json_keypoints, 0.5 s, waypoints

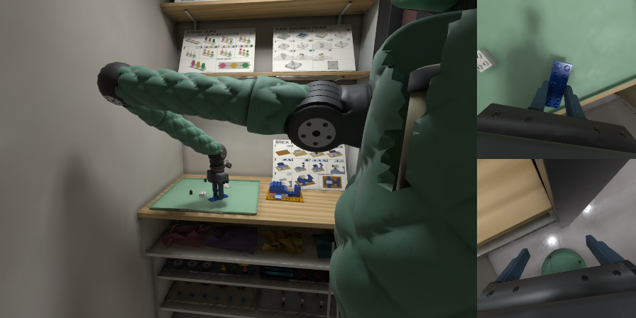R 423 -61 25, 34 0 -94, 0 -100 0, 110. L 459 672 54, 0 0 -100, -50 -87 0, 31. Base. Camera -505 241 472, 92 32 -22, 32 -95 0
{"right": {"points": [381.6, -60.8, 137.4, 422.7, 4.0, 24.6, 422.6, -126.0, 24.8]}, "left": {"points": [458.7, 672.2, 173.8, 446.5, 650.4, 53.7, 472.0, 694.3, 53.9]}, "base": [0.0, 0.0, 0.000]}

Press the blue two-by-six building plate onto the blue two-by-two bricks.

{"right": {"points": [382.1, -60.6, 137.1, 423.3, 4.2, 24.2, 423.1, -125.8, 24.4]}, "left": {"points": [569.2, 516.1, 216.2, 565.2, 496.2, 96.2, 573.5, 535.8, 96.1]}}
